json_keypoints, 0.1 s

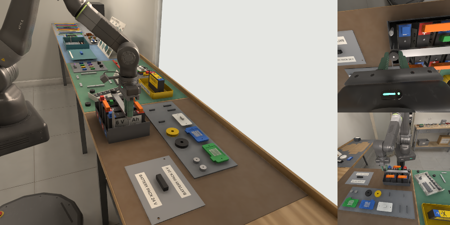R 422 -309 976, 0 0 -100, 25 97 0, 27. Base. Camera -27 -1010 1433, 60 64 -48, 75 -66 8
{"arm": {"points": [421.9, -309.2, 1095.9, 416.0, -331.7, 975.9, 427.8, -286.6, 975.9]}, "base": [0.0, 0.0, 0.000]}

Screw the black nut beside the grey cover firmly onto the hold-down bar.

{"arm": {"points": [423.1, -310.6, 1095.3, 416.0, -317.6, 975.3, 430.0, -303.4, 975.3]}, "base": [0.1, -0.1, 0.000]}
